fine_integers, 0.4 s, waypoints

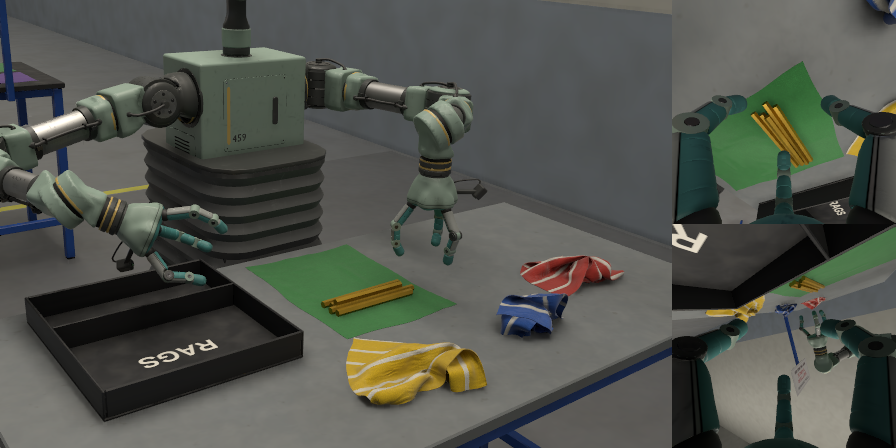R 460 -330 147, 46 80 -40, -46 59 66, 90, tips 0 -53 147, 46 26 146, -46 26 146. L 583 77 105, 0 0 -100, 100 -3 0, 90, tips 0 53 146, 46 -27 146, -46 -27 147. Base. Camera 1557 -945 655, -73 59 -34, 62 78 4
46025,-32976,14726,-2700,21684,11477,8952,0,-5287,14670,4570,2640,14636,-4555,2635,14644,58284,7725,10468,-22490,-21905,67,9034,0,5325,14613,4622,-2675,14644,-4572,-2652,14673,0,0,0

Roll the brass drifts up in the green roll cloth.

49589,-21365,9096,-9560,20989,11290,8956,0,-5306,14670,4605,2650,14637,-4570,2629,14636,58298,7734,10468,-22499,-21901,61,9061,0,5372,14646,4650,-2704,14644,-4533,-2631,14671,1,-3,4
